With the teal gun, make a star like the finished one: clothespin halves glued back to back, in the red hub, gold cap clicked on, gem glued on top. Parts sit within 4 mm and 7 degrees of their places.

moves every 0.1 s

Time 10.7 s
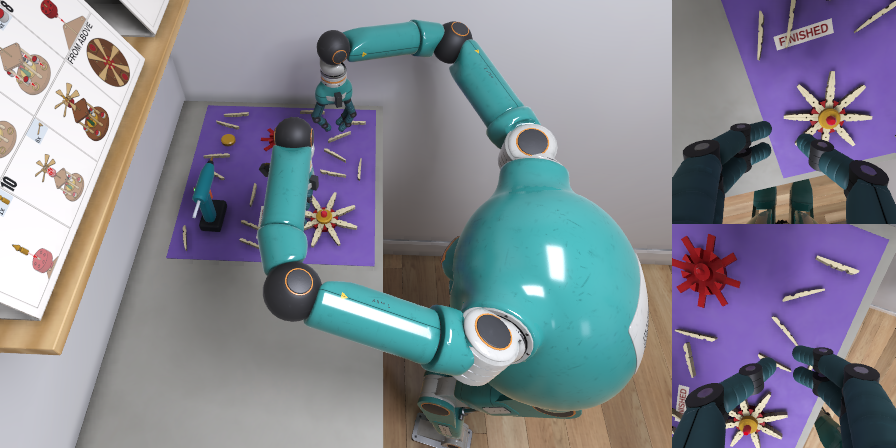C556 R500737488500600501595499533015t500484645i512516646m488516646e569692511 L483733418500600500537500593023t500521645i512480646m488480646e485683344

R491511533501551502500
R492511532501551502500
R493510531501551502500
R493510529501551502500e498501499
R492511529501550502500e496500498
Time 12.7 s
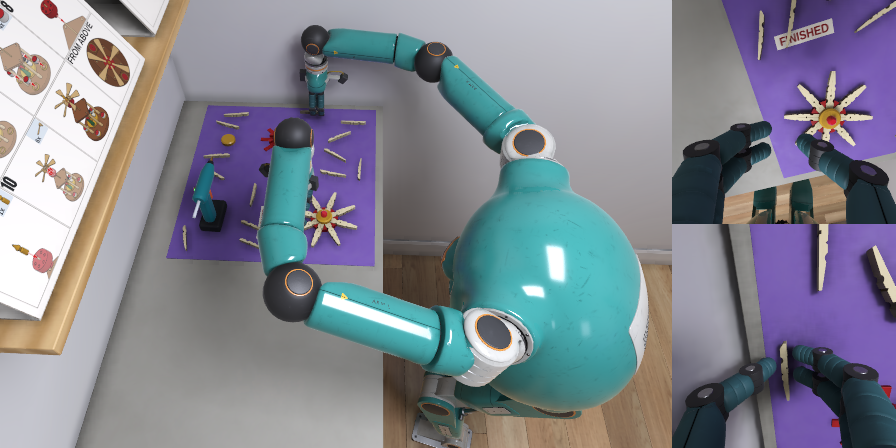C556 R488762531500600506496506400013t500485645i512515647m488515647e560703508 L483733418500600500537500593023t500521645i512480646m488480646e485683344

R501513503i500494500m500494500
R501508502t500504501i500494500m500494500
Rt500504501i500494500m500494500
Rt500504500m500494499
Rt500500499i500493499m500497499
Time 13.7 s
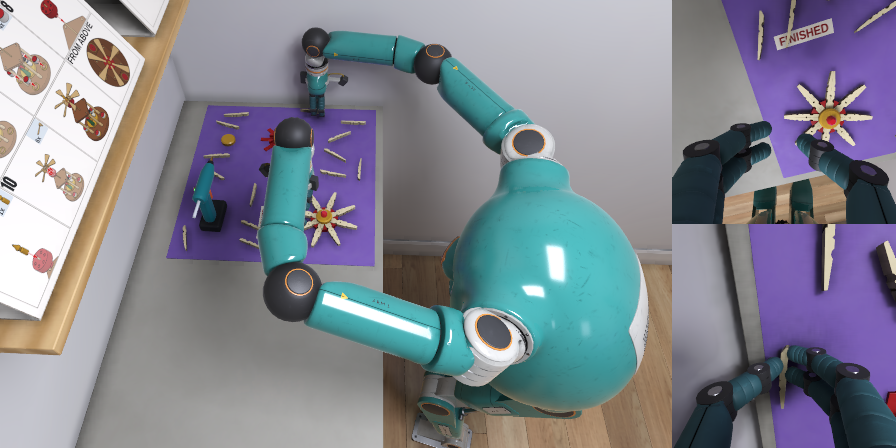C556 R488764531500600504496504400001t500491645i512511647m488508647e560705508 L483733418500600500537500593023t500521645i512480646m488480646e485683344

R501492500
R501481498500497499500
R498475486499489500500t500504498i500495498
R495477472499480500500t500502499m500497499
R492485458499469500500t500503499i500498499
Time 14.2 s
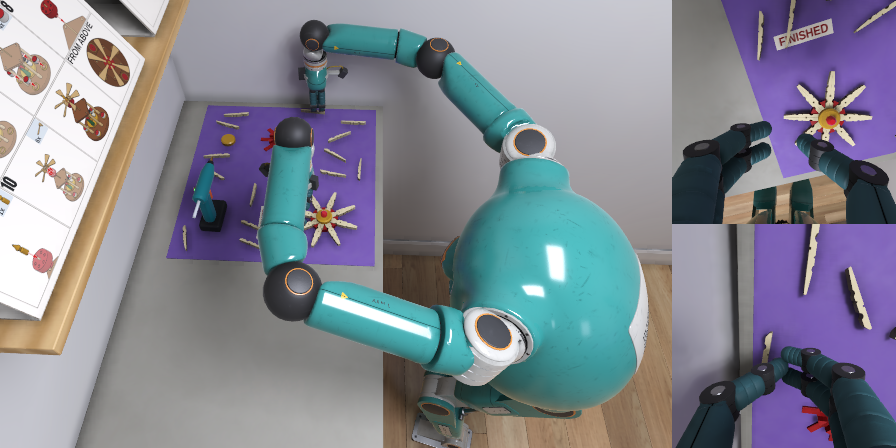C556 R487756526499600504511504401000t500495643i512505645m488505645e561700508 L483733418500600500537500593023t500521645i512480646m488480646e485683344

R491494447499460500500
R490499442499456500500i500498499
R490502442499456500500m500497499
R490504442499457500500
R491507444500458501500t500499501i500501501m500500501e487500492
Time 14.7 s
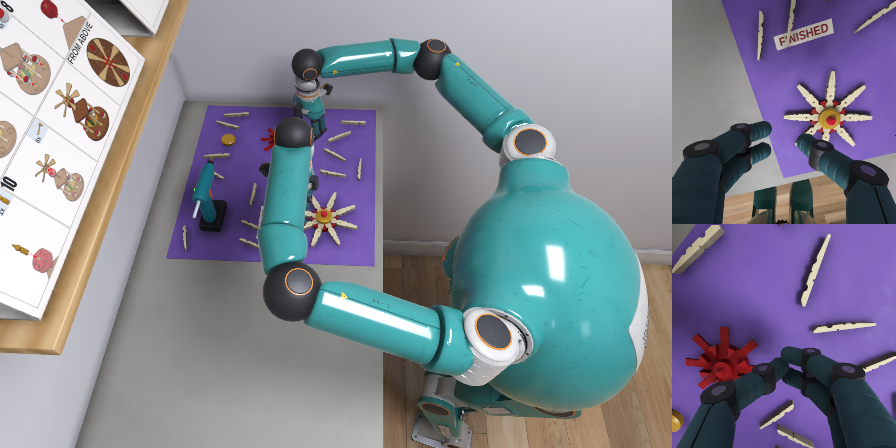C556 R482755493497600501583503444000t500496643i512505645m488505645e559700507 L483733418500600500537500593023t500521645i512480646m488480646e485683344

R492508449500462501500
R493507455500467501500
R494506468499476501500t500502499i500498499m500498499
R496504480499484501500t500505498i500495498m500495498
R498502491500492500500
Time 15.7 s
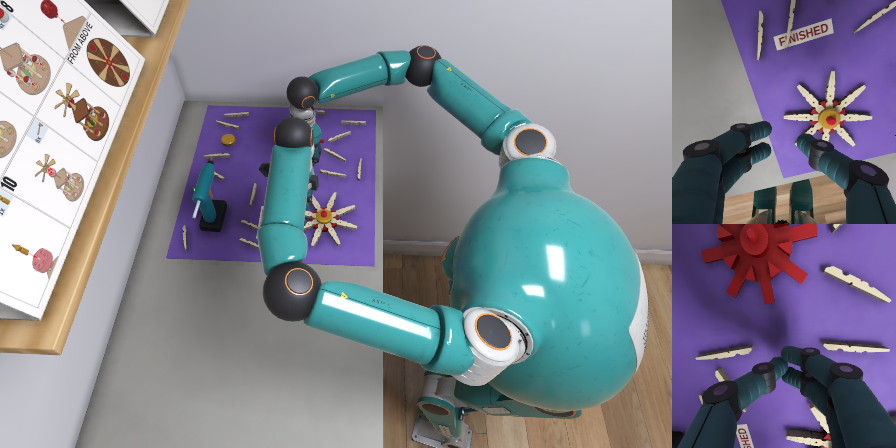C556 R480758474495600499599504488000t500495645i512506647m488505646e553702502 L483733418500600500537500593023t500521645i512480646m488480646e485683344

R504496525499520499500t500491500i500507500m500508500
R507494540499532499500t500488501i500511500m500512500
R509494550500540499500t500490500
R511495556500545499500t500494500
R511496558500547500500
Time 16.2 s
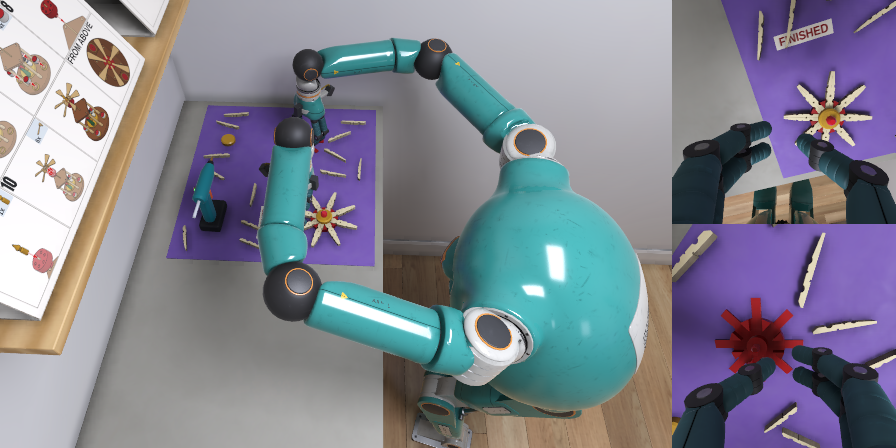C556 R483756496497600500575502434015t500483645i512516647m488516646e559700507 L483733418500600500537500593023t500521645i512480646m488480646e485683344

R511498559501548500500
R510500558502547500500
R509502552502542500500
R508503546501537500500
R506503533501528501500
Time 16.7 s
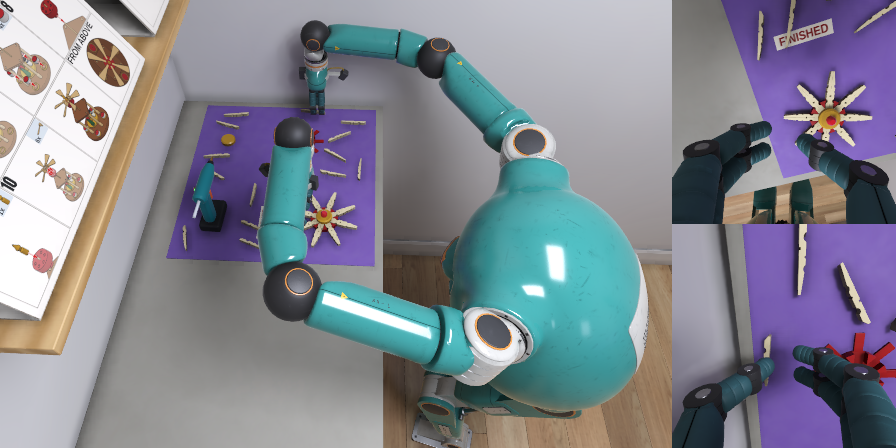C556 R488756528500600504497504400017t500482645i512517647m488517646e561701509 L483734418500600500537500593023t500521645i512480646m488480646e485683344

R504502521501517501500
R502501510501508500500
hold
hold
R501500502500500500500t500498501
R501501502
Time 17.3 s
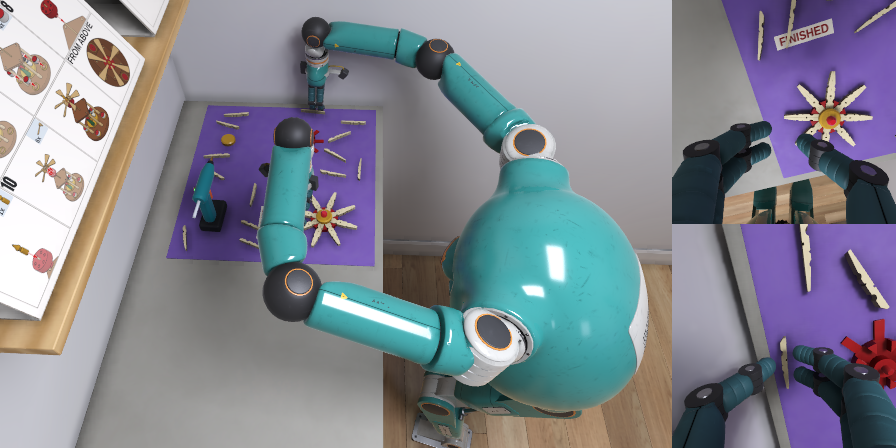C556 R488756531500600505485505401016t500484645i512517647m488517646e561701508 L483733418500600500537500593023t500521645i512480646m488480646e485683344

R501508503500499500500t500497501
R501515504
R501517504499499500500
R500515504t500504500i500496500m500496500
R501514504t500505500i500495500
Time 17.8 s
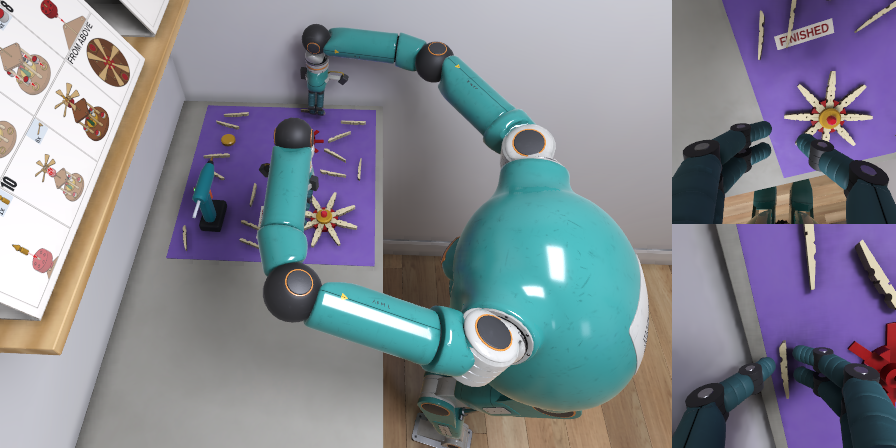C556 R488762531500600506486506401015t500484646i512516647m488516646e560704508 L483733417500600500537500593023t500521645i512480646m488480646e485683344

R501512503t500505500i500495500m500495500
R501507502t500505500i500495500m500495500
Rt500505500i500495500m500495500
Rt500505500i500495500m500495500
R500502500t500502499i500498499m500499499
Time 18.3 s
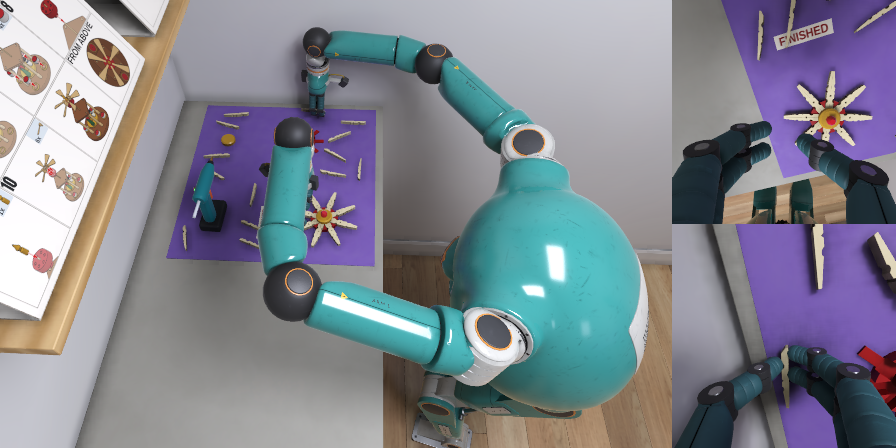C556 R488764532500600505486505401004t500490646i512512647m488511647e561705509 L483733418500600500537500593023t500521645i512480646m488480646e485683344

Rt500505497i500495498m500497498
Rt500508496i500493497m500495497
hold
Rm500494498
R500500500
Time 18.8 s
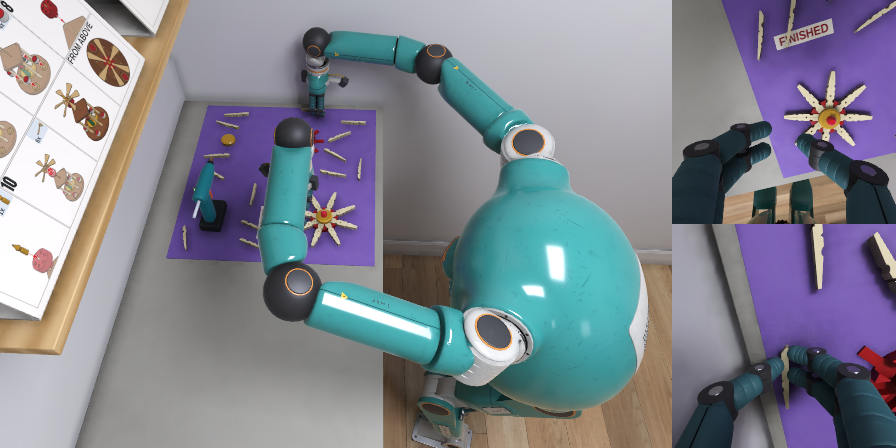C556 R488764532500600505486504401002t500491645i512511647m488510646e560705509 L483733418500600500537500593023t500521645i512480646m488480646e485683344

R500491500
R500480497500497500500m500495498
R497476485500489500500t500504498
R495479471499480500500t500503499e502485500
R491486457499470500500i500497499m500498500e502489500
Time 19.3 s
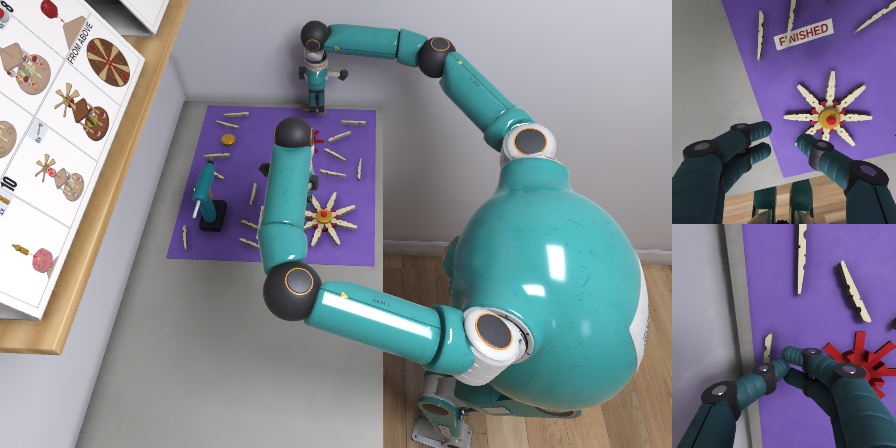C556 R487755524499600504507504400000t500497643i512506645m488506645e561700509 L483733418500600500537500593023t500521645i512480646m488480646e485683344

R490493447499464500500
R490501443499461499500m500497499
R489500443499461500500t500503499m500497499
R489505443499461501500t500501500i500499500m500499500
R489507444499461501500t500499500i500500501m500501500
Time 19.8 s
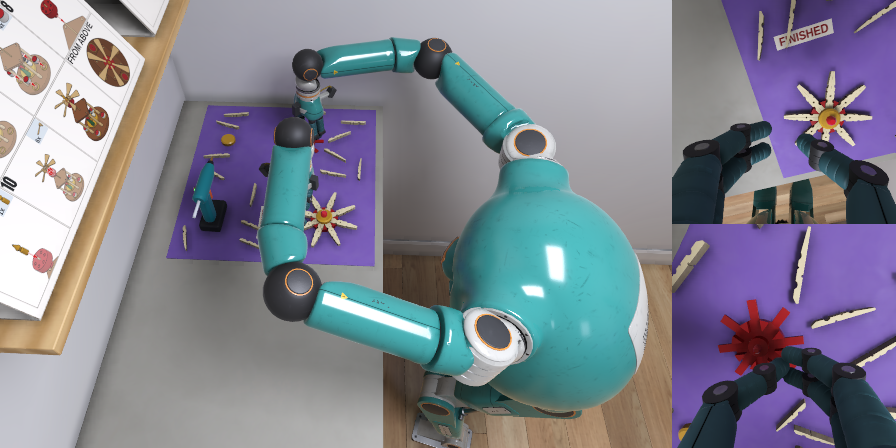C556 R482755493496600501571503430000t500496644i512506646m488506645e559700507 L483733418500600500537500593023t500521645i512480646m488480646e485683344

R491508449500465501500
R492508457500470501500m500499500
R495505474500482500500t500502500i500498499
Rt500505498i500496498m500496499
hold
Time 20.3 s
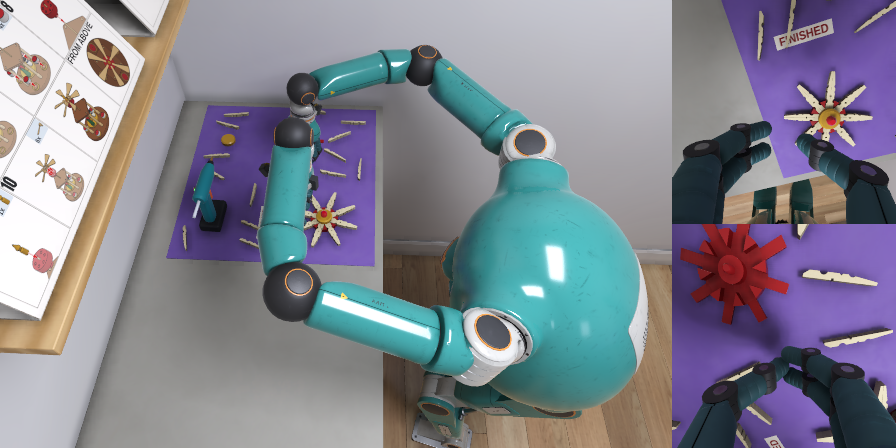C556 R480758478495600500591504460000t500496644i512506646m488506646e553702503 L483733418500600500537500593023t500521645i512480646m488480646e485683344

Rt500502499i500498499m500498499
Rt500500501i500499500m500500501
R500500501500498500500i500501500m500501500
R500498509501490500500t500497500i500503500m500503500
R501497519502481499500t500491500i500507500m500507500
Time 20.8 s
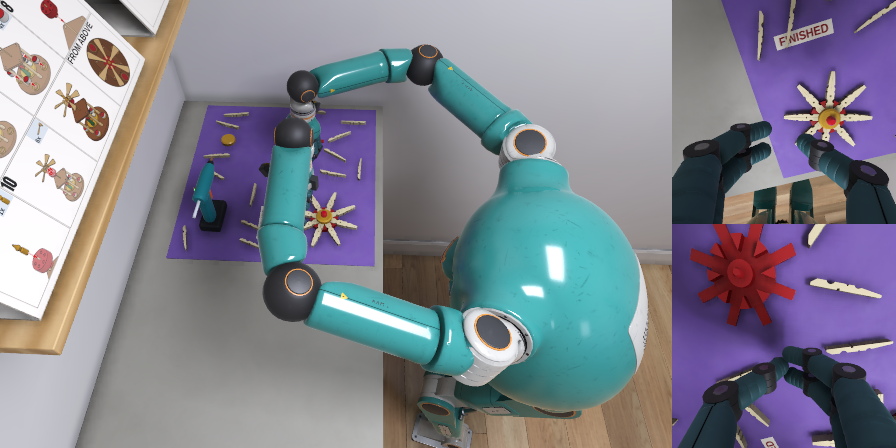C556 R480757481495600500595504469000t500495644i512507646m488507646e554702503 L483734418500600500537500593023t500521645i512480646m488480646e485683344

R501496531503469498500t500487501i500510501m500510501
R501495539503459498500t500488501
R502495543503455498500t500493501
R502496545503453498500
R502497545503452497500
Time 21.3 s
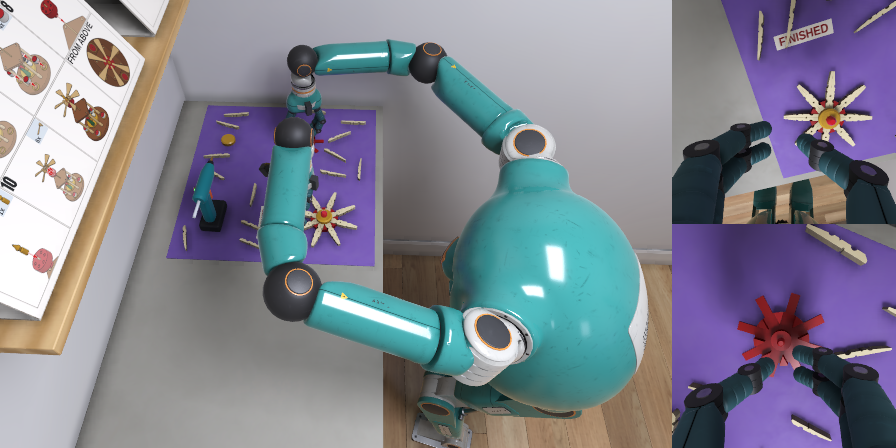C556 R480755500497600502593502536017t500482646i512516647m488517647e556701505 L483733418500600500537500593023t500521645i512480646m488480646e485683344

R501499544503452497500
R501500543503453497500
R502501543503454497500
R502502539502457497500
R501503534502462497500
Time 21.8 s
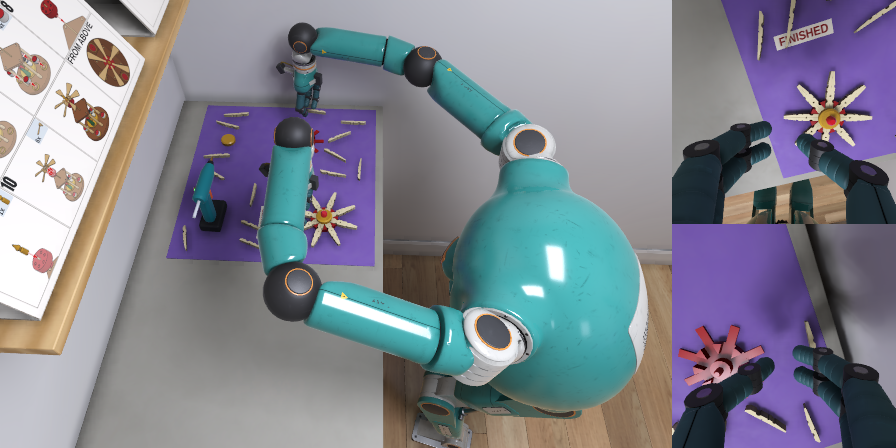C556 R480756525500600504528496596017t500482646i512516647m488517647e553702503 L483733418500600500537500593023t500521645i512480646m488480646e485683344

R501502526502471498500
R500501517501481499500
R500501509501490499500
hold
hold
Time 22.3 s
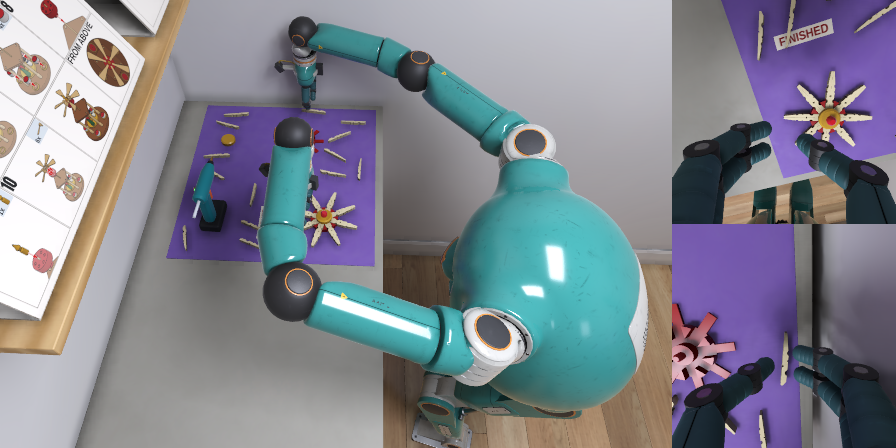C556 R480756532500600506504494600017t500482646i512516647m488517647e549703500 L483733418500600500537500593023t500521645i512480646m488480646e485683344

R500500500500500500500
hold
hold
R498507501499500500500t500501500i500499500m500499500
R496514502497500500500
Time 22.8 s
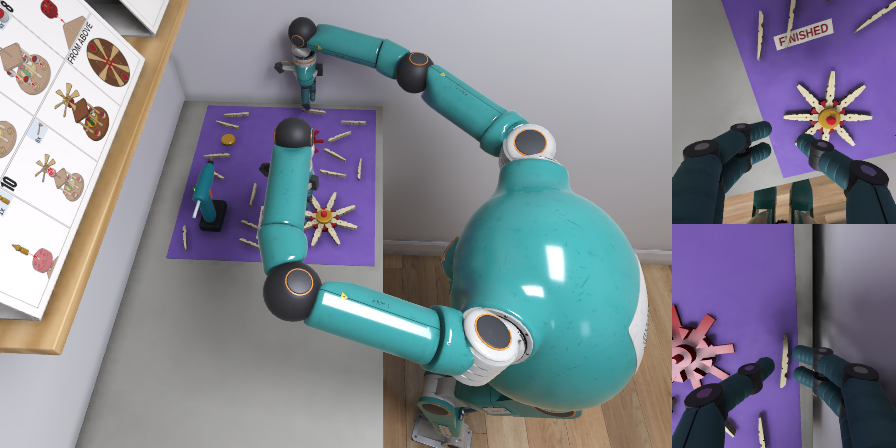C556 R480758532500600504503496600017t500482646i512516647m488516647e548703499 L483733418500600500537500593023t500521645i512480646m488480646e485683344

R496517501
R498514501499499500500t500504500i500496500m500495500
R500512501t500505500i500495500m500494500
R500509501t500505500i500495500m500494500
R500505500t500505500i500494500m500494500
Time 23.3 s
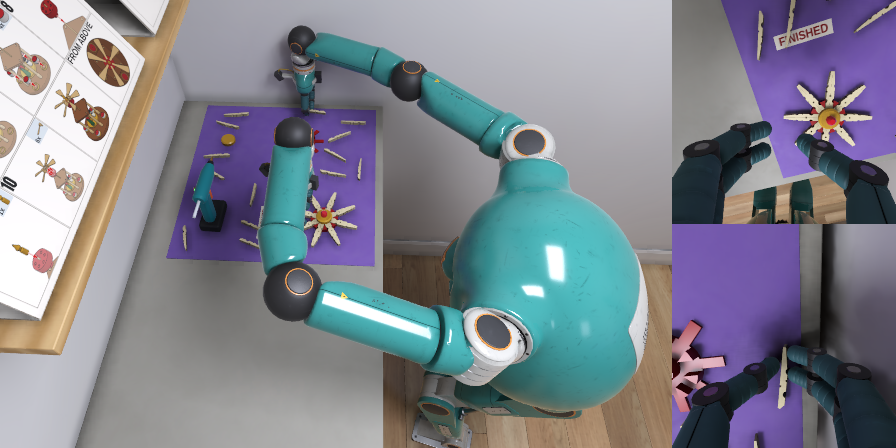C556 R479764532500600503503497600007t500487646i512511647m488511647e545707496 L483733418500600500537500593023t500521645i512480646m488480646e485683344

Rt500505500i500494500m500494500
Rt500503500i500494500m500494500
Rt500503499i500498499m500497499
Rt500506497i500496497m500495497
R500502500t500509495i500495496m500494496
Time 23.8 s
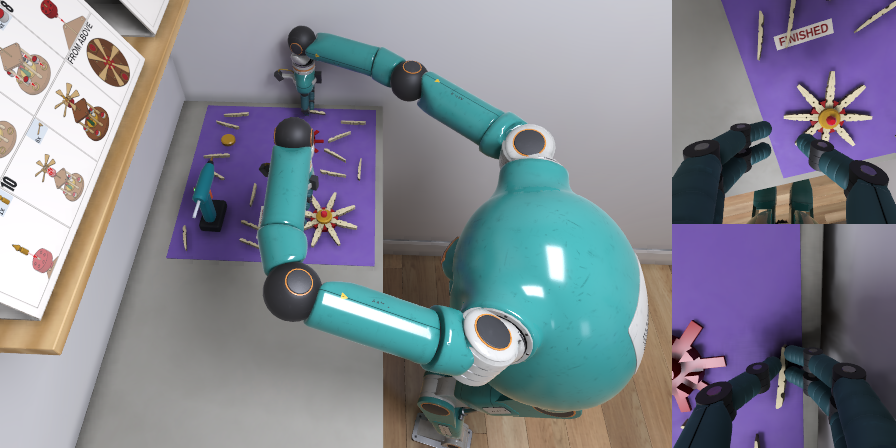C556 R479764532500600502503498600002t500489646i512508647m488508647e545707496 L483734418500600500537500593023t500521645i512480646m488480646e485683344

Rt500508496
Rt500509497i500494498m500493497
R500499500t500508497
R500491498
R499482494500501500500
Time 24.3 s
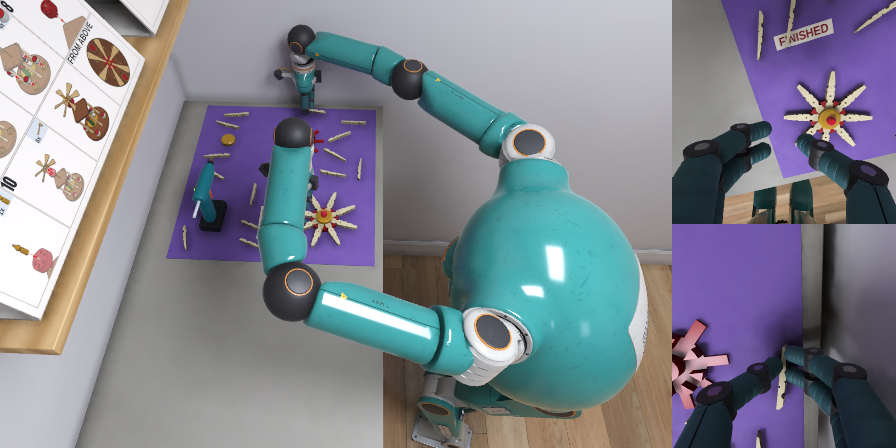C556 R479763532500600502503498600001t500490645i512508647m488508647e546707497 L483734418500600500537500593023t500521645i512480646m488480646e485684344

R498478486500505501500
R497480478500512501500
R496487467499523500500
R494492456498534501500
R493495448498540501500
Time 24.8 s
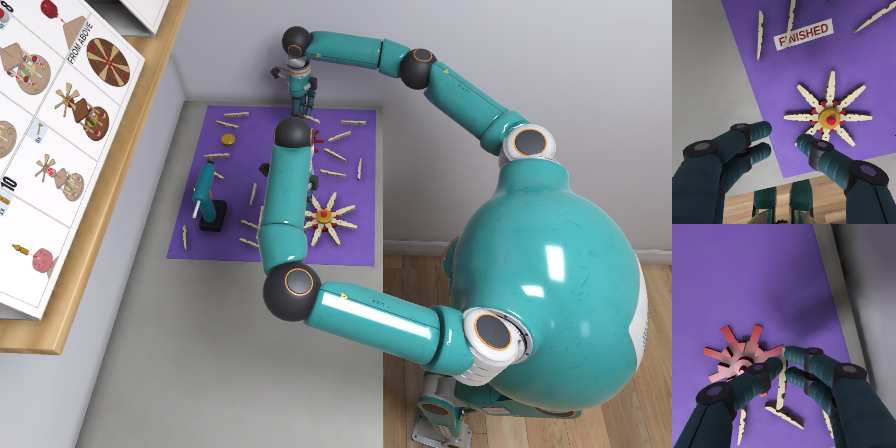C556 R477754514500600501542499591001t500490645i512508647m488508647e550702501 L482734418500600500537500593023t500521645i512480646m488480646e485683344

R494498445498543500500
R493501443499543500500
R493503443499543500500e492497493
R493505443498543500500
R493506444498542500500
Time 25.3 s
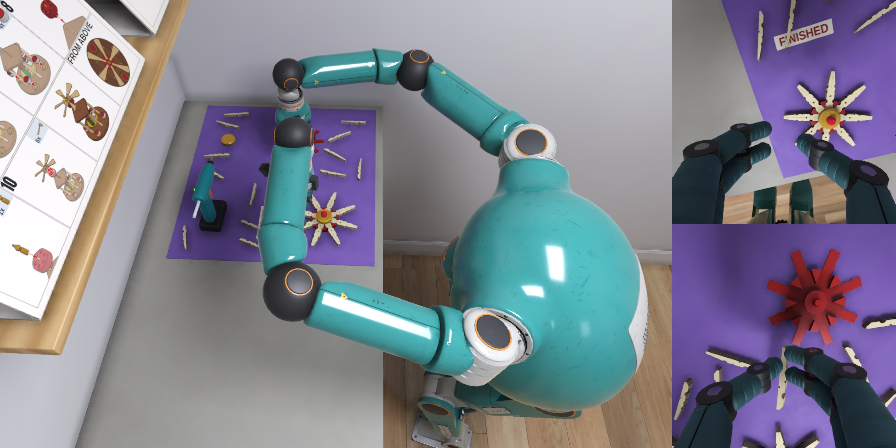C556 R475756483501600499594499535001t500490645i512508647m488508647e548701498 L483733418500600500537500593023t500521645i512480646m488480646e485683344

R493507449499538500500
R494507456499534500500
R497506468499525499500
R498504479499516499500
R499501490499508500500
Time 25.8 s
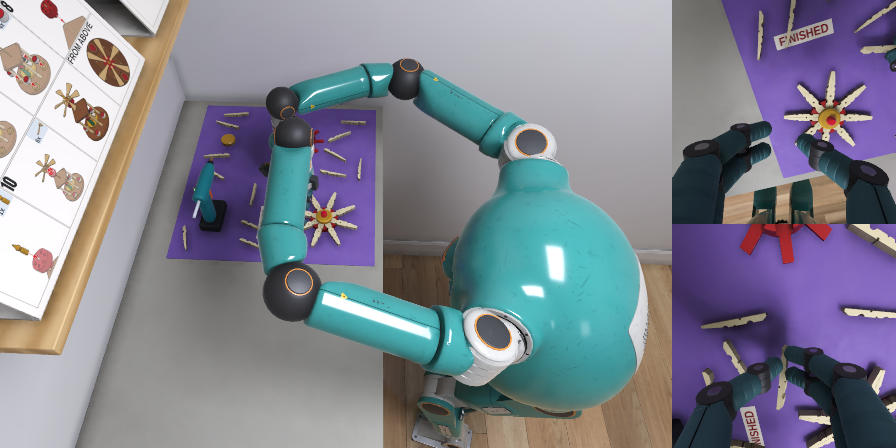C556 R473758465502600498599498488001t500490645i512508647m488508647e542703492 L483734418500600500537500593023t500521645i512480646m488480646e485683344

hold
R500500500
R500501500500500500500
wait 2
R501506501501499499500
R501512502
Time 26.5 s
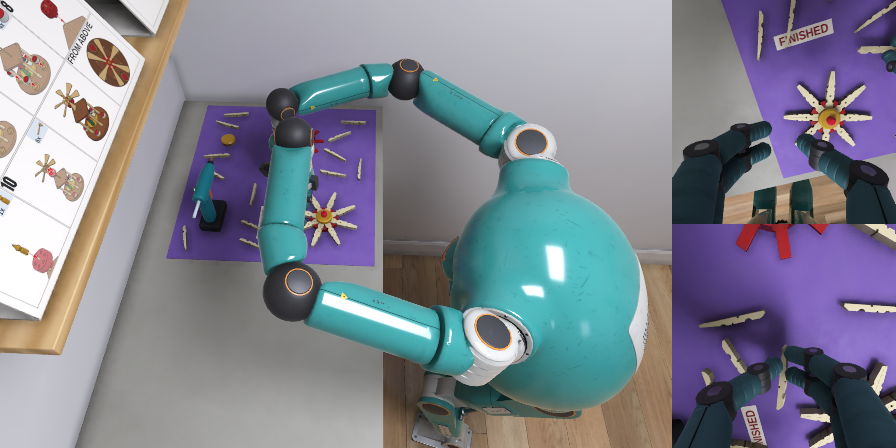C556 R473759465502600498599498488001t500490645i512508647m488508647e542703492 L483733418500600500537500593023t500521645i512480646m488480646e485683344

R501513501501499499500
R501510501
R500508500
R500507500
R500505500
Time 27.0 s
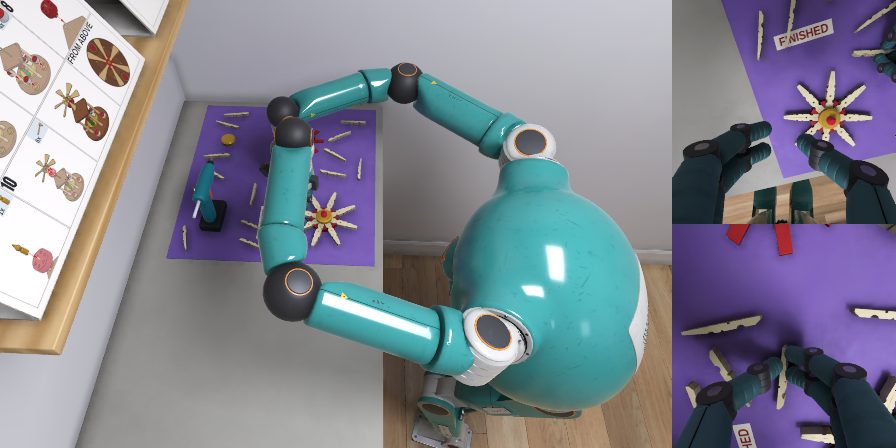C556 R473764465503600499599497489001t500490645i512508647m488508647e542706492 L483733418500600500537500593023t500521645i512480646m488480646e485683344

hold
hold
R500502500t500504499i500496499m500496499
R500501500t500501500i500499500m500499500
R500500500t500499500i500501500m500501500
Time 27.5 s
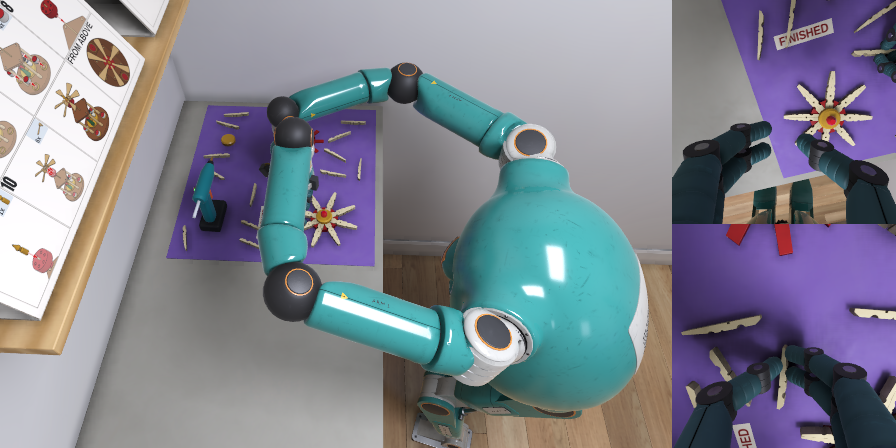C556 R473764465503600499599497489002t500490646i512509647m488509647e542706492 L483734418500600500537500593023t500521645i512480646m488480646e485683344

Rt500497500i500503500m500503500
Rt500496499i500504499m500504499
Rt500493500i500508500m500508500
Rt500492500i500506500m500506500
Rt500495500m500504500
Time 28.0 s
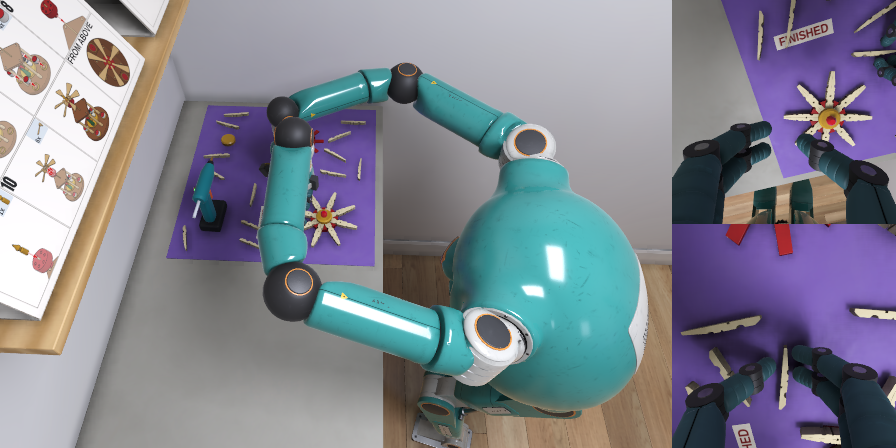C556 R473764465503600499599497489016t500482645i512516647m488516647e542706492 L483733418500600500537500593023t500521645i512480646m488480646e485683344

Rt500496501
R500497500
R500488500t500499501
R500477500t500501500
R500468500
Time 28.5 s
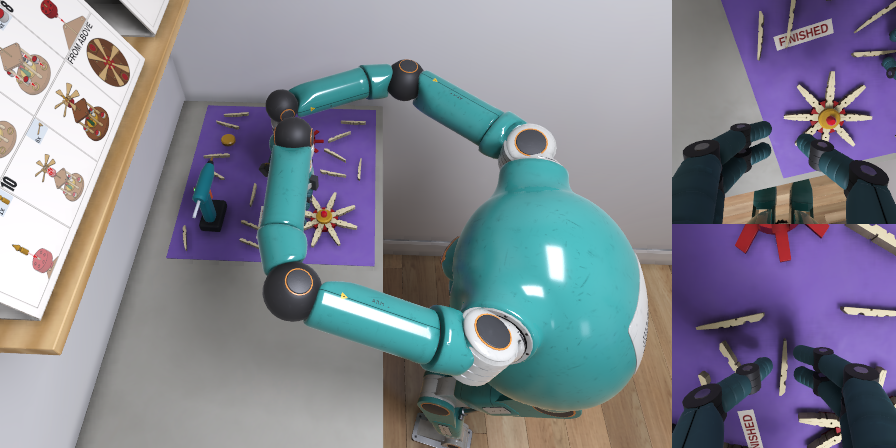C556 R473759465503600499599497489019t500480646i512517647m488517647e542703492 L483733418500600500537500593023t500521645i512480646m488480646e485683344

R501468500
R500476500
R500485500
hold
hold
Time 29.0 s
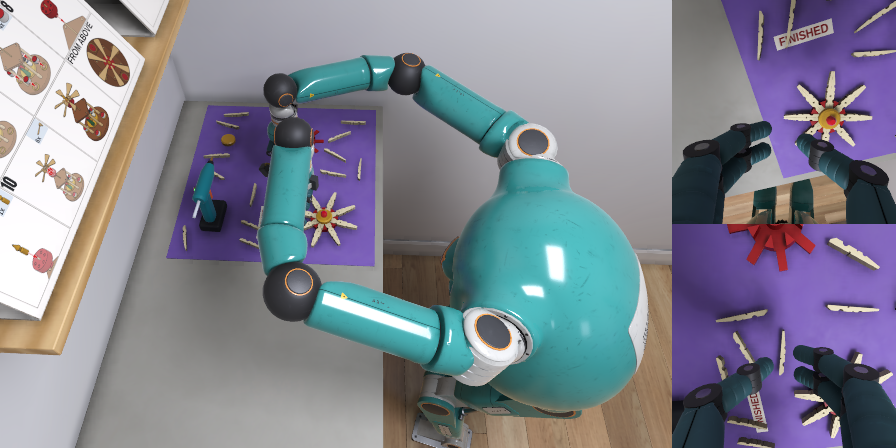C556 R473748465503600499599497489018t500481646i512517647m488517647e542698491 L483734418500600500537500593023t500521645i512480646m488480646e485683344

R500500500
hold
B499501497
B495507484
B490516467
B486522456
B486521457
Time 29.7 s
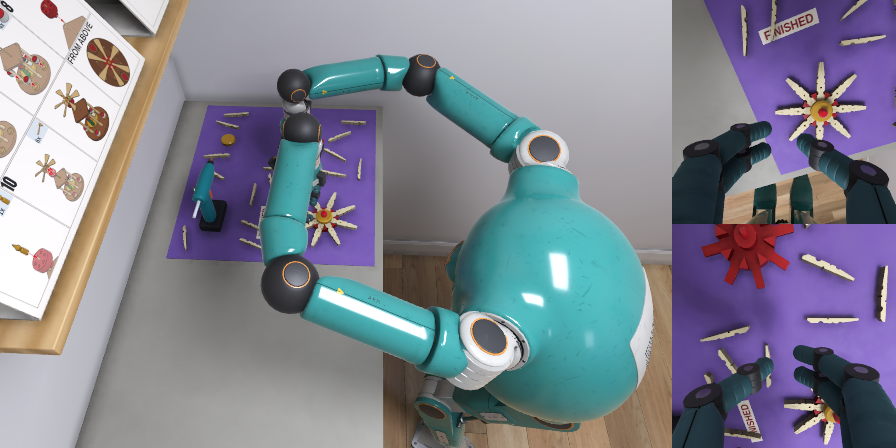C556 R482748469503600499598497481018t500481646i512517647m488517647e553698489 L488734421500600499544500590023t500521645i512480646m488480646e484683348

B490515468
B496506485
hold
hold
hold
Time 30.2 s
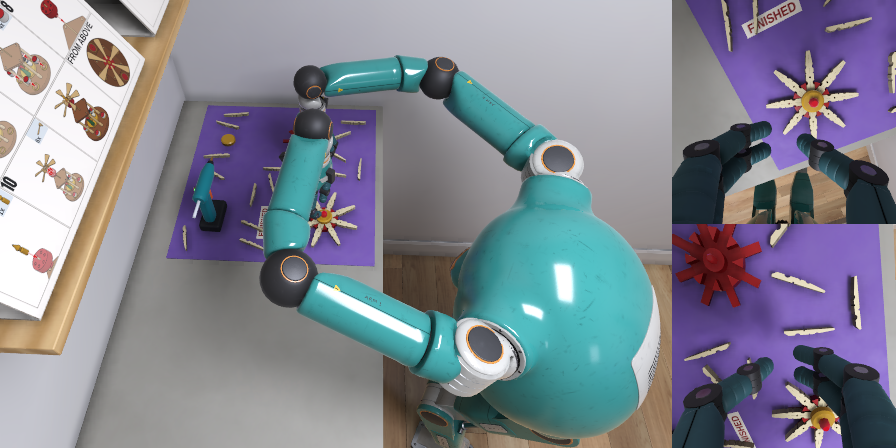C556 R489749472503600499597497475018t500481646i512517647m488517647e560698487 L491734423500600500549500587023t500521645i512480646m488480646e483683350

hold
hold
hold
R501500502500501500500
R504500510500509500500
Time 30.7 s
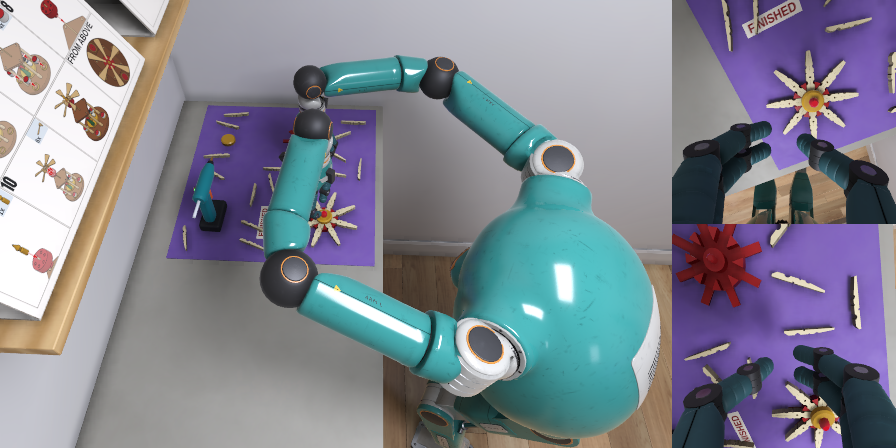C556 R489748472503600499597497475018t500481646i512517647m488517647e560698488 L491734423500600500549500587023t500521645i512480646m488480646e483683350

R509501521501519500500
R515502535501530501500
R519503545501538501500
R522505551501544501500
R522506551501545501500
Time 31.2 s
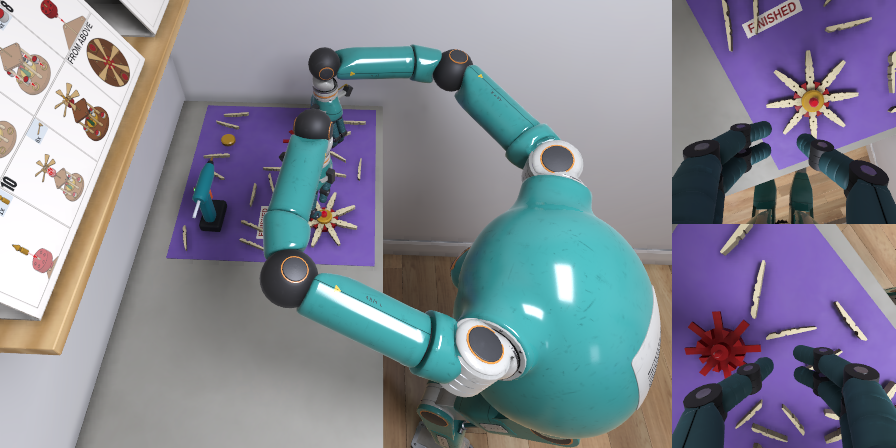C556 R497750491501600499566499425018t500481646i512517647m488517647e570698495 L491733423500600500549500587023t500521645i512480646m488480646e483683350

R522509551501545501500
R521510550501544501500
R519511545500539501500
R516510538500533501500
R512508527501525500500
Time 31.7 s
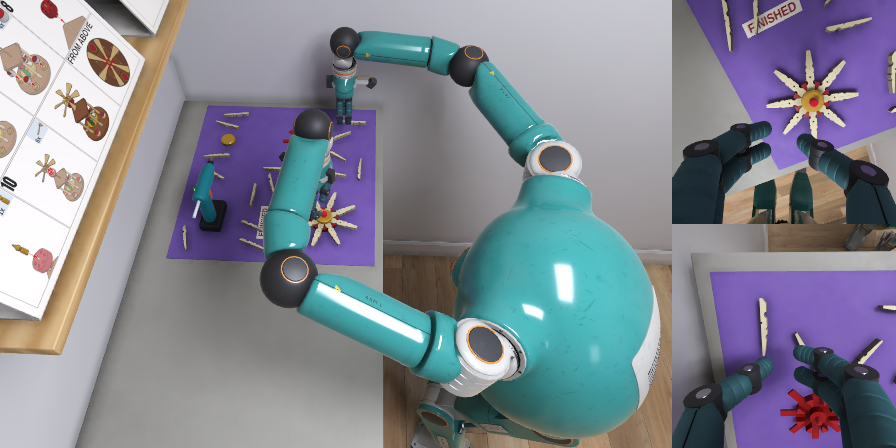C556 R507755516500600500497500400018t500481646i512517647m488517647e580701501 L491734423500600500549500587023t500521645i512480646m488480646e483683350

R508505517501516500500
R504502508
R501501503500502500500
hold
hold
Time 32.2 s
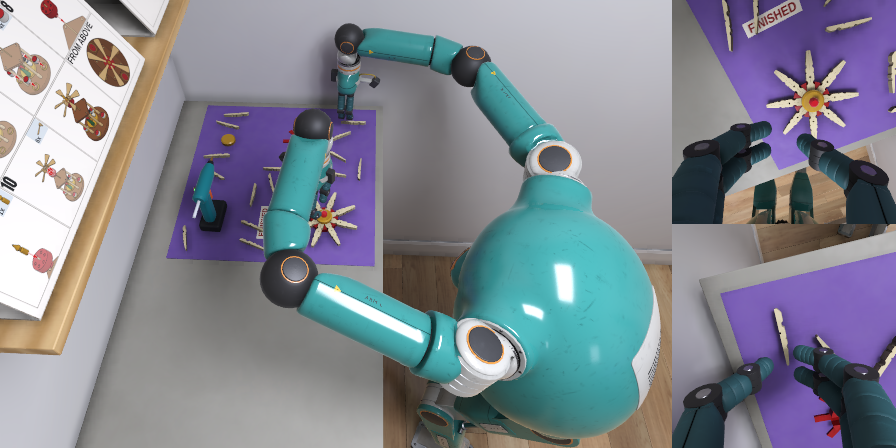C556 R509756521500600500482500402018t500481646i512517647m488517647e581701502 L491733423500600500549500587023t500521645i512480646m488480646e483683350

R500507498
R500515497500499500500
R500517498
R499513499t500505500i500495500m500495500
R499511500t500506500i500494500
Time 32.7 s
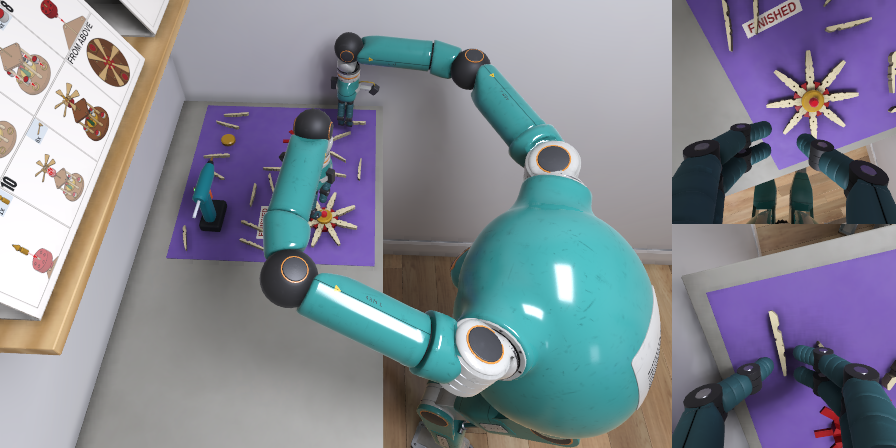C556 R508762520500600500483500402017t500482646i512516647m488516647e581704502 L491734423500600500549500587023t500521645i512480646m488480646e483683350

R500509500t500506500m500494500
R500505500t500506500i500494500m500494500
R500502500t500506500i500494500m500494500
Rt500506500i500494500m500494500
Rt500502499i500498499m500499499
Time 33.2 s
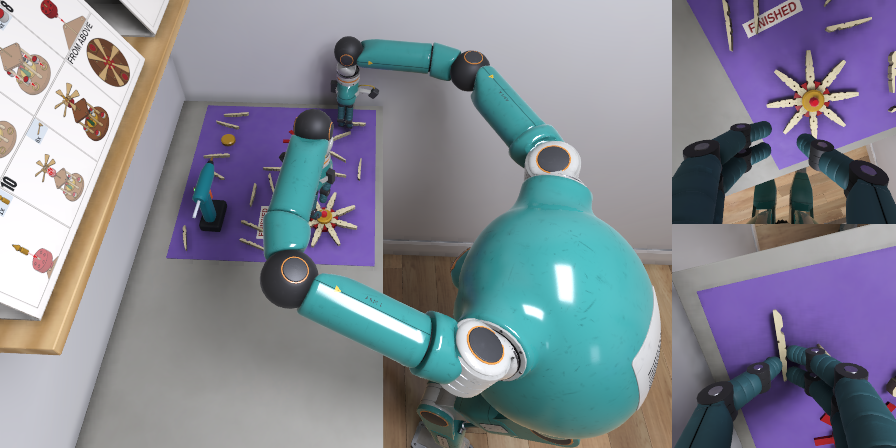C556 R508764520500600500483500402002t500490647i512510648m488509648e581705502 L491733423500600500549500587023t500521645i512480646m488480646e483683350

Rt500505497i500496498m500497498
Rt500508496i500493497m500494497
Rt500508496i500492497m500493497
hold
R501500502 L500499500501499500500t500501500i500499500m500499500
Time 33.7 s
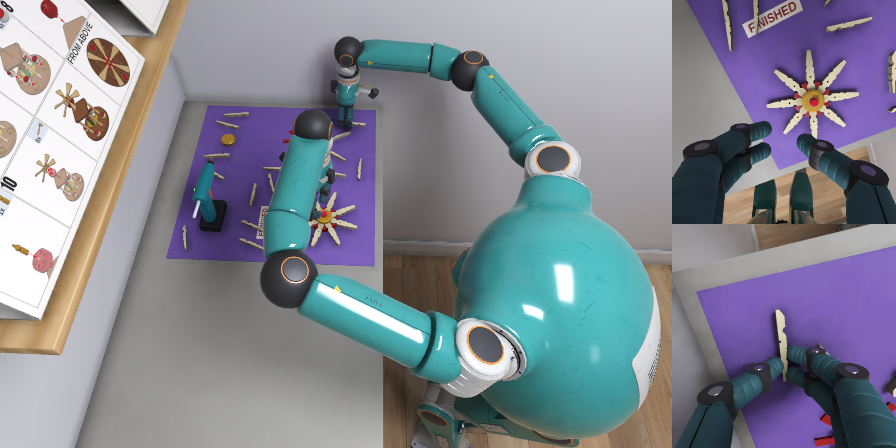C556 R508764520500600500483500402001t500491645i512510647m488508647e581705502 L491733423500600500549500587023t500521645i512480646m488480646e483683350

R501491501 L502492495506496499500
R500479500500500500500 L504484489512492498500
R499467493498501501500 L507475481520487497500
R498463485494502502500 L510468476526483494500
R496464472485504503500 L511465474529481491500
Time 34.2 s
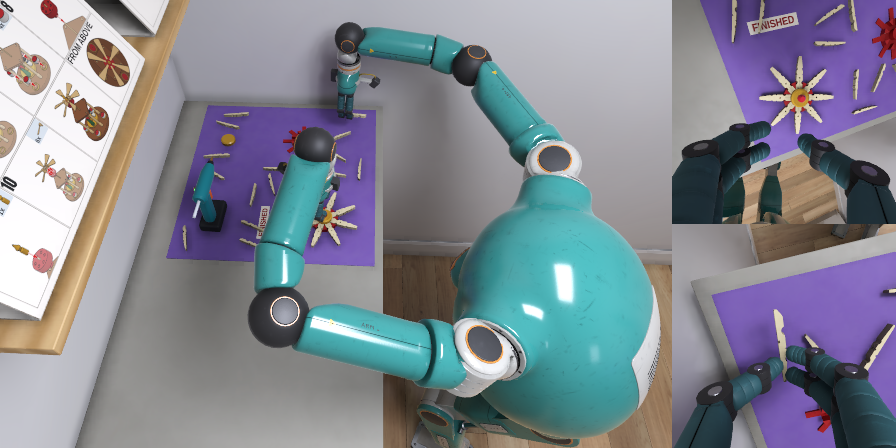C556 R508752517499600496481496402001t500491645i512510647m488508647e582700502 L494723417502596528532473591025t500522645i512479646m488479646e480682329

R495467461478506505500e502491500 L511464474529481489500
R494471454477507505500 L510464474529483487500e514503425
R494473452479506504500 L511465474529484485500
R493475451482505503500 L511466475529486484500
R493479452482504502500 L510471479527488483500
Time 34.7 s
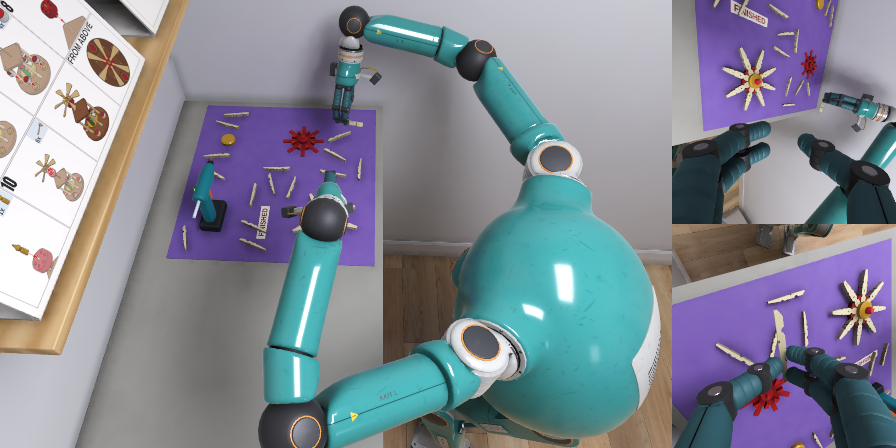C556 R505736492490591460472459413001t500491645i512510647m488508647e583698502 L501704404505566575492425566025t500522645i512479646m488479646e489685289

R494482455476505503500 L508479491521492485500
R494485457470507503500 L506489503515495489500
R494485459466508503500 L504498512508497494500
R494484456465507502500 L502504514503499498500
R493484452465505501500 L501503509
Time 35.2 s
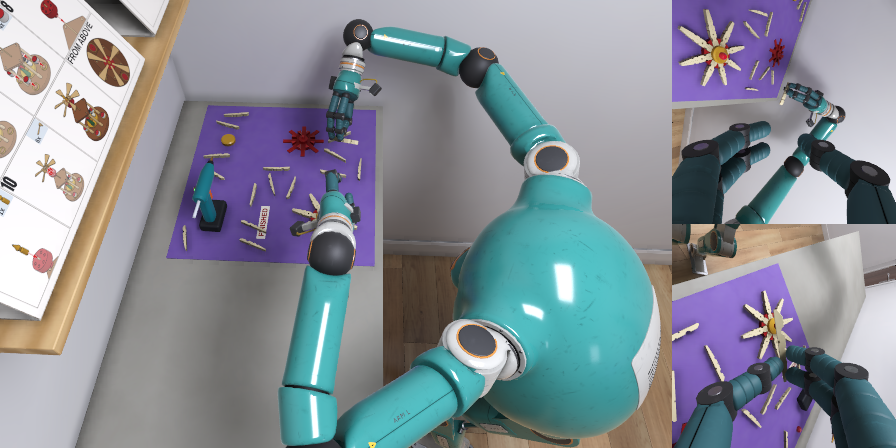C556 R503727470481563425466424445001t500491645i512510647m488508647e587706505 L504698405506545589473415545025t500522645i512479646m488479646e494686281

R493484450464504501500
R493484449465503501500
R493484447465502500500 L500501500
R492484447466501500500
R493485448468500499500
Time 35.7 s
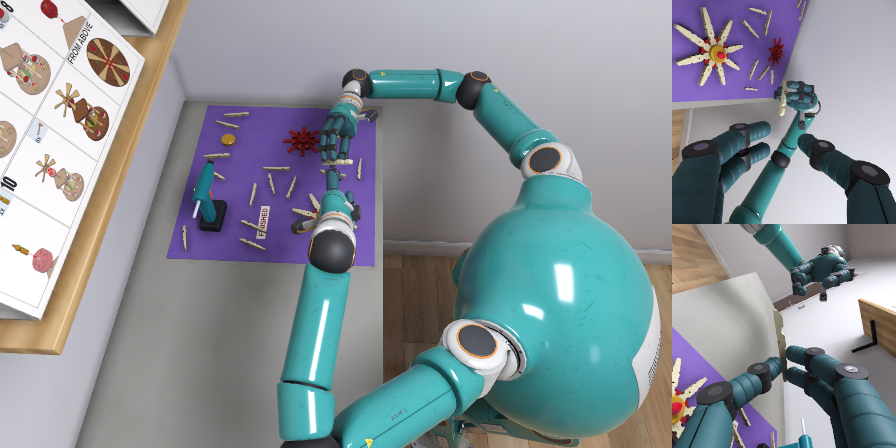C556 R499715439476500403462408510001t500491645i512510647m488508647e587724504 L504698406506545589474415545025t500522645i512479646m488479646e494686281

R494486452471499500500 L500500500
R494488456474499500500
R495491468482499500500
R497494480489499500500
R499497491494500500500
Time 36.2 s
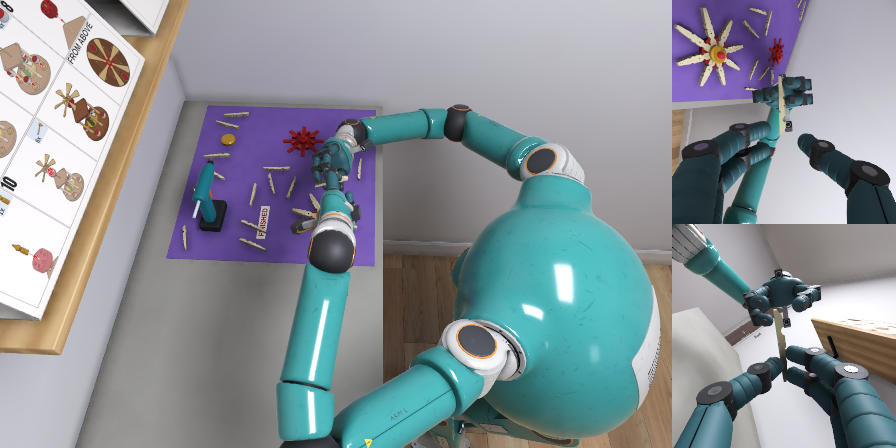C556 R497708419477462410460419544001t500491645i512510647m488508647e580742495 L504698406506545589474415545025t500522645i512479646m488479646e494686281

R500500497
hold
hold
L497506507501505495500
L493511513503510490500
